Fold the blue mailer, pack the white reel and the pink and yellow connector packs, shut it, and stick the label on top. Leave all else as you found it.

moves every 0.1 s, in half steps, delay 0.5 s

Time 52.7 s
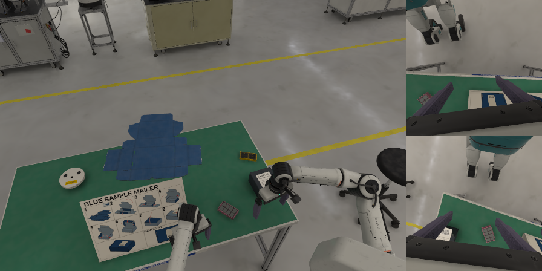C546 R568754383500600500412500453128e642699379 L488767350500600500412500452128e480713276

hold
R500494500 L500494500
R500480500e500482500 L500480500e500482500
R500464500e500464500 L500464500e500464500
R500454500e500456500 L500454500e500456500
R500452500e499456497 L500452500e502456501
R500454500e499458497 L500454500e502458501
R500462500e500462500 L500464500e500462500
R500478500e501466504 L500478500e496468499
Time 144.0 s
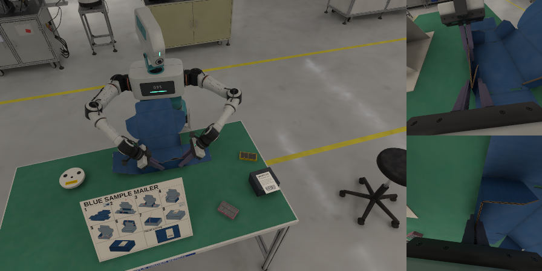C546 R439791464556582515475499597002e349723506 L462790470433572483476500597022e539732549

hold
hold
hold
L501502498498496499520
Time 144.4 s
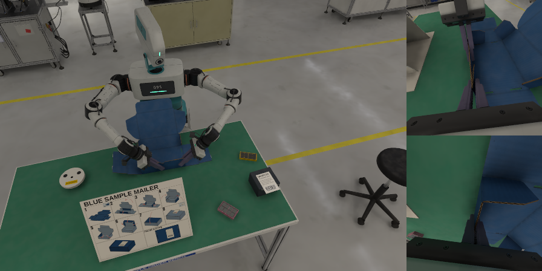C546 R439791463556582514476500597002e349723506 L462789470433572483476500597007e539732548

L505502504
L510502509500498500540
L513502512500498500540
L520500515498498499540
L551498516498500499526
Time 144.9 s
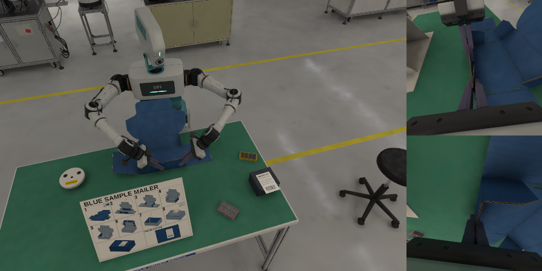C546 R439791463556582514476500597002e349723506 L462789470432572484477500597007e539732548

L582494520501500498525
L575472522504500487500
L546444521506500475516
L519436525508500467500
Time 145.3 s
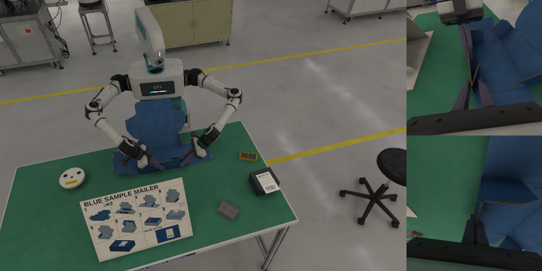C546 R440791464556582515475500597002e350723506 L464790472433572484476500597034e541732550

L503444537511500466505e489436496
L485454548510500468500e485436495
L472460556508502467505
L464466560508502467500
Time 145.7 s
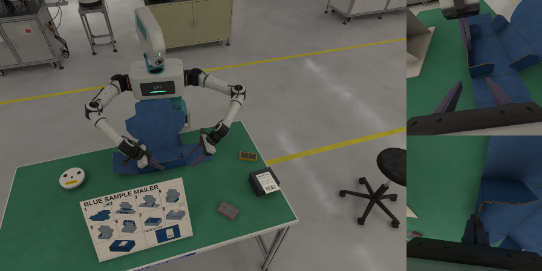C546 R440791464556582515475499597002e349723506 L478787476436575483476500597072e546730558

L460472559508500467500
L454488544510500470500
L449502528509500473500
L453510514507500479500
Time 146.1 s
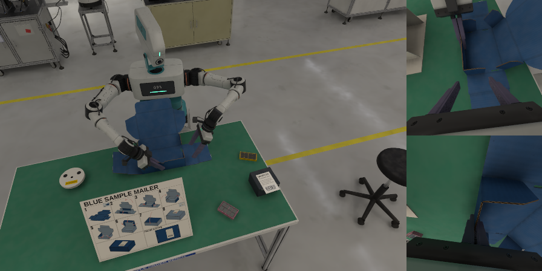C546 R440791464556582515475499597002e350723506 L479774484456589488475500597086e545717558

L464512507505500485500
L480508502
hold
hold
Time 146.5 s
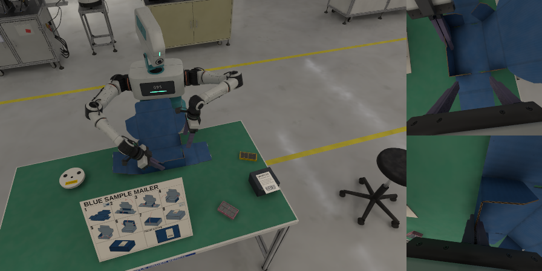C546 R440791464556582515475500597002e350723506 L470769496479598494475501597091e537706553

L500508500
L500514500
L502516501
L502516501500498500494
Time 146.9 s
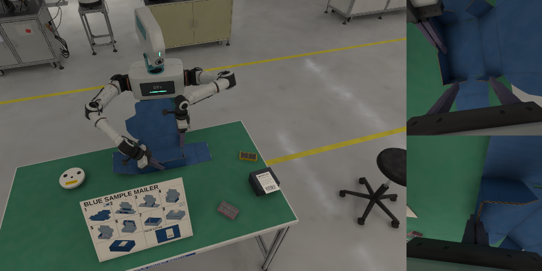C546 R440791464556582515475499597002e350723506 L462771498491600498475500597091e528702546

L503514499
L502518494500500500482
L503522490e497502497
L504524489499500497479
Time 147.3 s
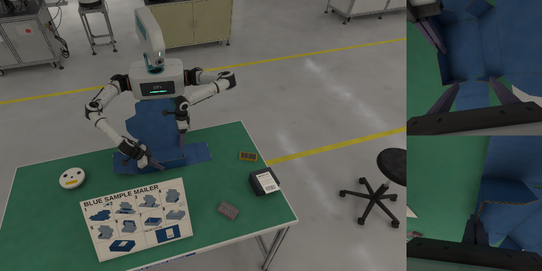C546 R440791464556582515475500597002e350723506 L462772498490599497475500597091e528702546

L506524489
L505524491500500500491
L502526492
L502526492501502498492
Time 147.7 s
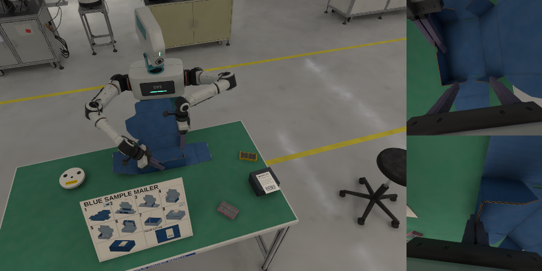C546 R440791464556582515475500597002e350723506 L463773498490599498475500597083e528703546

L502528494
L502526494501500498494
L503530497
L501528498500502500493
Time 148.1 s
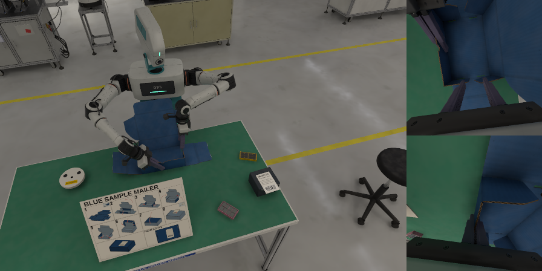C546 R440791464556582515475500597002e350723506 L464775495490599497474500597052e528704545

R497508495497504501500 L501528498
L501530498502500501496
L496538499
L491544501504500499500
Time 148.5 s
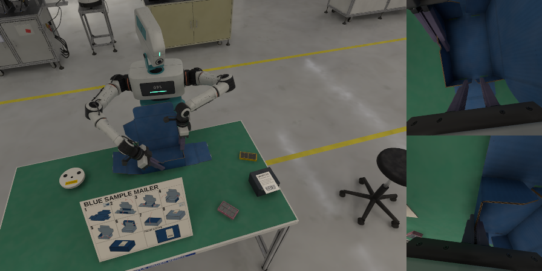C546 R440791464556582515475499597002e350723506 L464778492490600497474500597035e527705543

L491546503
hold
hold
R499504496500500500500
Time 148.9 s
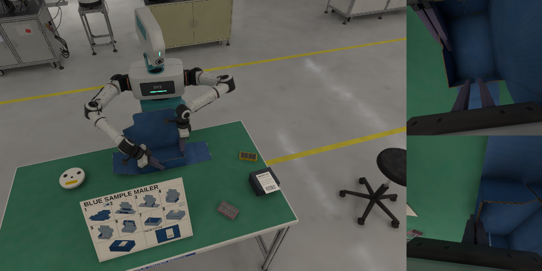C546 R440791464556582513474502597003e349723506 L464780491490599495474502597023e527706543

hold
hold
hold
R499504496500500500500
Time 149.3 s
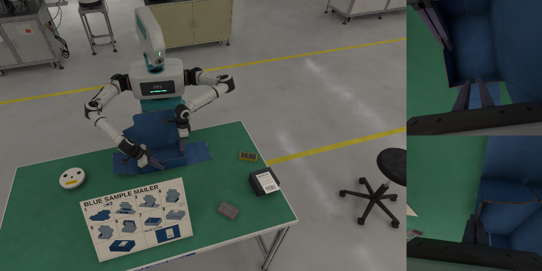C546 R440791464556582513474502597003e349723506 L464781491492599494473504596023e526706542

hold
hold
hold
R499504496502500501525
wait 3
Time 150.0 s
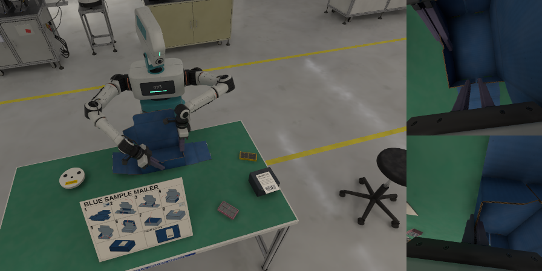C546 R440791464556582513473503596002e348723506 L464781491492599494473504596022e526706542

hold
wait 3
R501504496
hold
hold
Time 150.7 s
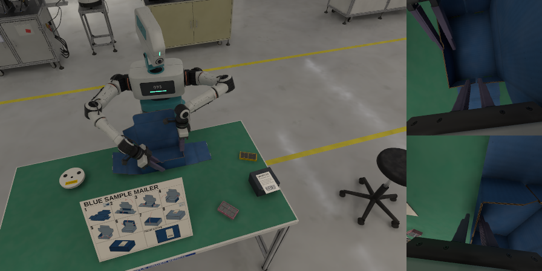C546 R439792464556582513474502596027e349723506 L464781491492599494473504596022e526706542

R492492493504502501500
R478474491506504502500
R466452487504502501500
R457436484502498501497
R445432482498492499500
R432442482496488501493
R424458482491482501500
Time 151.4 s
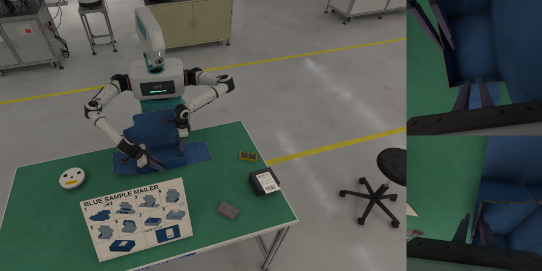C546 R438790464556582514474501597027e349723506 L464781491492599494473504596022e526706542

R416472481487474500492
R415486483487470500500
R424496488485468501496
R435502492483468501500
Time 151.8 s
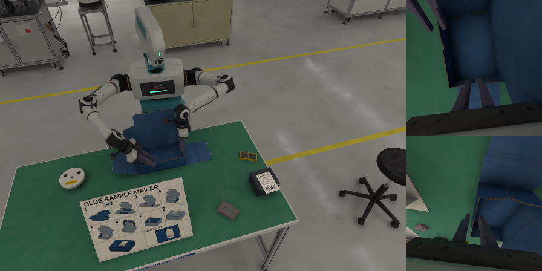C546 R427775461555582515472502596027e343717508 L464781491492599494473504596022e526706542

R441506494485468501497
R445508495485468501500
R447508494483468501500
R445508495483468501500
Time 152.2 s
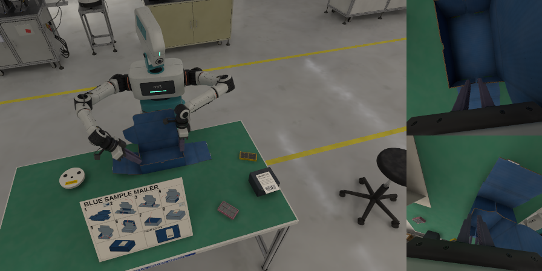C546 R409769459552584517454511588012e336715510 L464781491492599494473504596022e526706542

R445508495485468501497
R447510496485468501500
R449512496485470501495
R453512497485470500500
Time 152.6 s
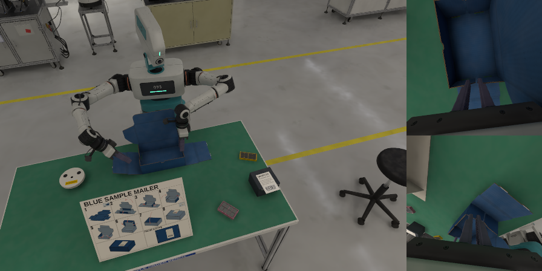C546 R396769458547586518434522572009e332716512 L464781491492599494473504596022e526706542

R458514501484468499500
R461518502483468501500e474500517
R465520504485468501500e478498516
R467520506485468501500
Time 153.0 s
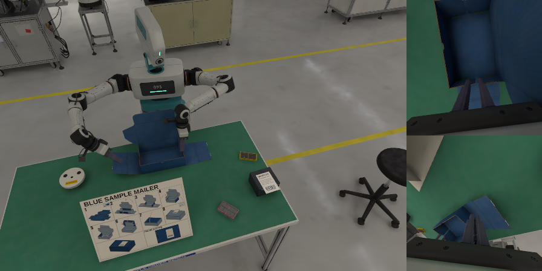C546 R384770458543589517419529550000e327717514 L464781490492599494473504596022e526706542

R468522507483470501500
R470522507484470499500
R470524507485468500500
R472526508485468501500
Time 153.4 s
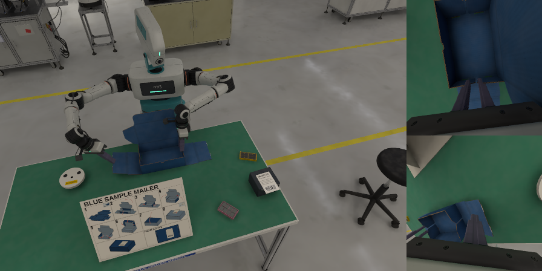C546 R375773459539591515409534525000e321717517 L464781490492599494473504596022e526706542

R474530509483470501500
R487538506487476500500
R504546506496488501500
R514546502500496500500
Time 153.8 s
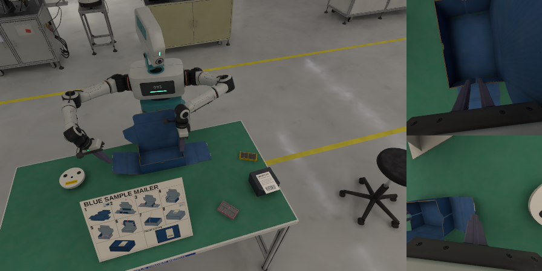C546 R368777462535593512407536498000e315719521 L464781491492599494473504596023e526706542

R513538500
R509526499
hold
R501506496
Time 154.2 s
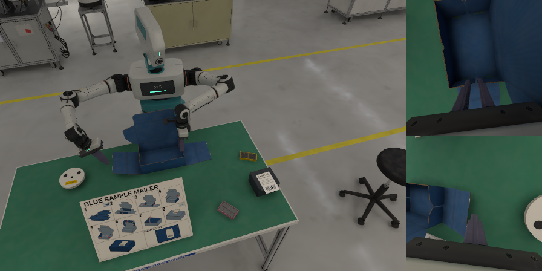C546 R364783464533594509409534476000e310721525 L464781490492599494473504596023e526706542

hold
hold
hold
hold
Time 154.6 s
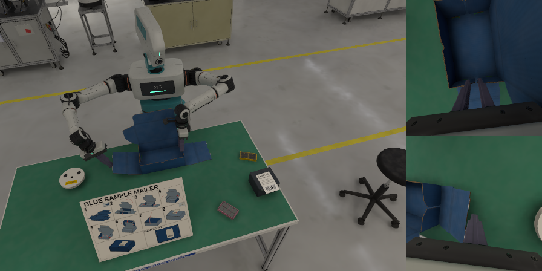C546 R367790465533594509409534475000e310724525 L464781490492599494473504596023e526706542

R500508494
R501508492
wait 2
R501504496 L494544504
L494534504
L494524504
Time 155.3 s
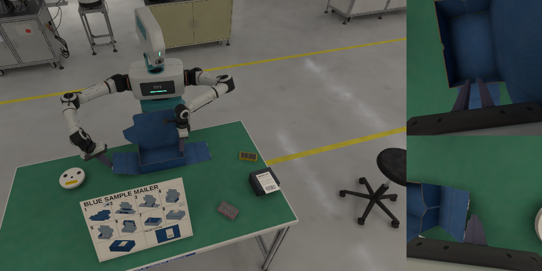C546 R366790465533594509409534475000e310724525 L464781490492599494473504596023e526706542

L494522504
L494522504506504502505
hold
L495522503505502504500
hold
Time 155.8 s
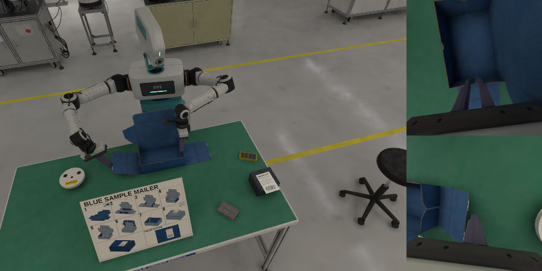C546 R367790464533594509409534475000e310724525 L464780491492600494473503596023e526706542

hold
hold
L501526503
L501536503
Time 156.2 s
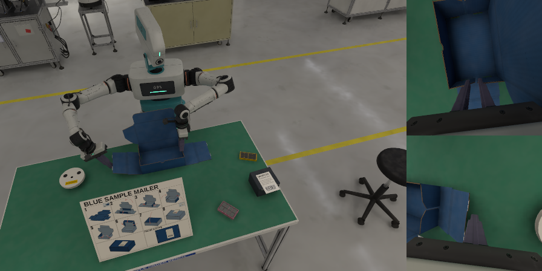C546 R367790464533594509409534475000e310724525 L463780491491600495474502597026e526706542

L501544503
L501546503
hold
hold
R509490499
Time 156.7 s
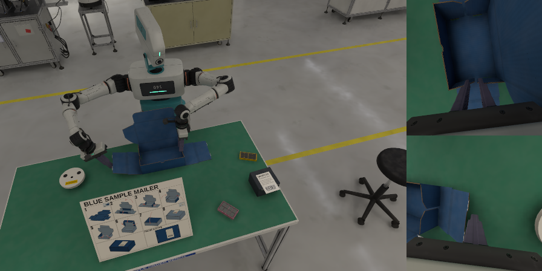C546 R367790464533594509409534475000e310724525 L463780491490599496474502597026e526706542

R518476502499500502510
R530462503499500504507
R536452505500500506533
R548444509500500506500e520464492
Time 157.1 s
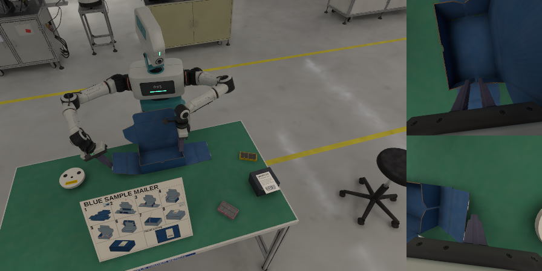C546 R367790465533594509409534475000e310724525 L463781490490599494474503597025e526707542

R555446511499500508540
R557454512499500510540
R563468514499500510540
R563488514498500508540
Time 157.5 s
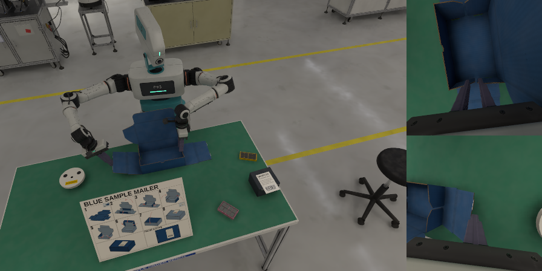C546 R369785466531595508409532475000e311722524 L463781490490599494474503597025e526707542

R561506513498500506524
R558518510499500504500
R554522509
R548526509
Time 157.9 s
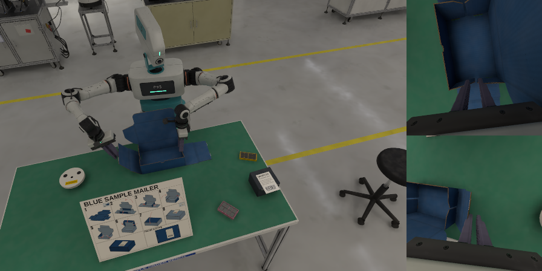C546 R380773469525597507407526475022e316714522 L462781490490599494474503597025e526707542

R546528508502498501500
R548530509
R549528510
R548524509500500500500e530496486
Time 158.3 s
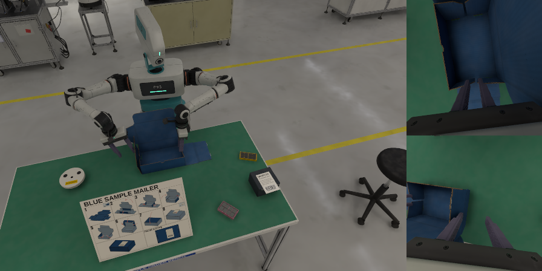C546 R393772472520598505406521474067e323711518 L462781490490599494474503597025e526707542

R546524508501500504497
R532526504497500516500
R515532499494500525489
R501542496494500525500 L505546504
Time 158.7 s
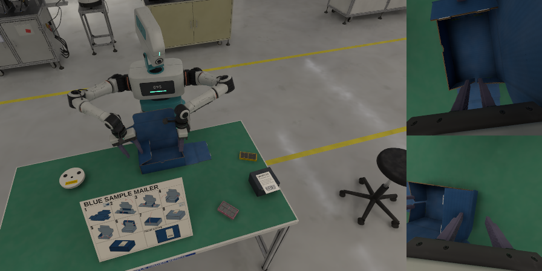C546 R403776475520598505406520474066e329712515 L462781490490599494474503597025e526707542

R497550495496500520490
R494550494
R497542495
R497528497500500500500
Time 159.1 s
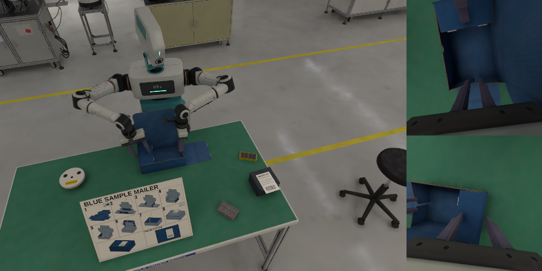C546 R411780477515599504405515474067e337711512 L462780490490599494474503597026e526706542

hold
hold
R497506495502500501497
hold
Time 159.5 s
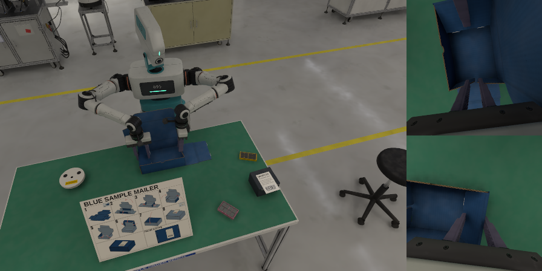C546 R410787477500600500404500474049e344710509 L462780490490599494474504597026e526706542

hold
hold
R500508494500500500496
R498512493500500500480
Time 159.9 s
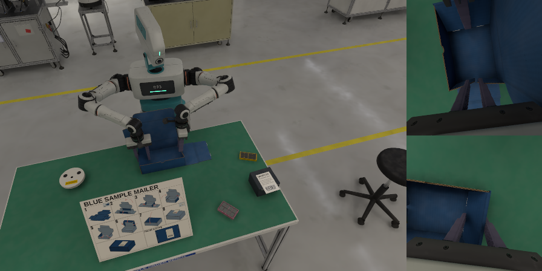C546 R410790477500600499404500474048e343712509 L462780490489599494475504597026e526707542

R494512492
R498512493503498499490
R490510491502500501490
R490508491500500500490
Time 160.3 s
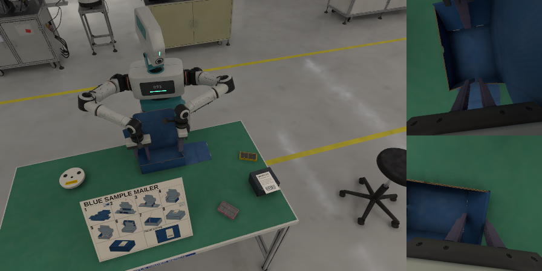C546 R410791477500600500404500473046e343712509 L462780490489599494475504597026e526706542

R492506493500500500491
R497504495500500500497
hold
R499506496 L509544505
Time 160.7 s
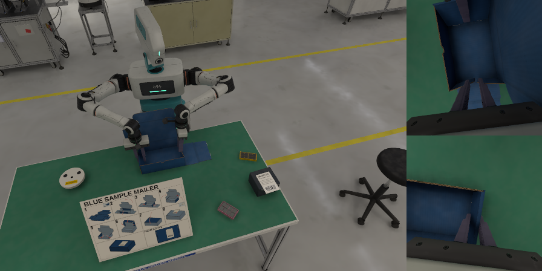C546 R407791476500600500404500473020e341712510 L462780490489599493475504597026e526707542

R499514496 L509538505
R499524496 L509528505
R499534496 L507520504
R499538496 L505512504
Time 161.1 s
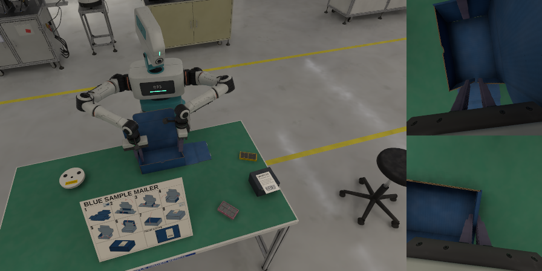C546 R405792476500600500404500473009e340713510 L462780490489599494475504597026e526707542

R499530497 L503512503
hold
L502514501
hold
L502512501
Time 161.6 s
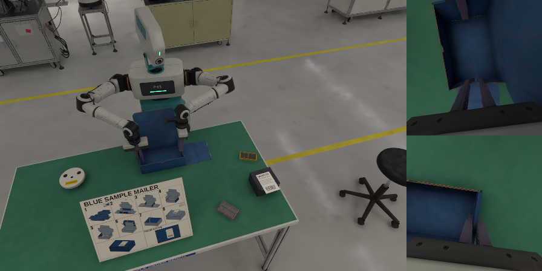C546 R406794475500600499404500473009e340713510 L462780491490599495475502597026e526706542

L502498501503500499500
L499482497
L488466486505492504500
L480458479510484509495
L476470478512480514500
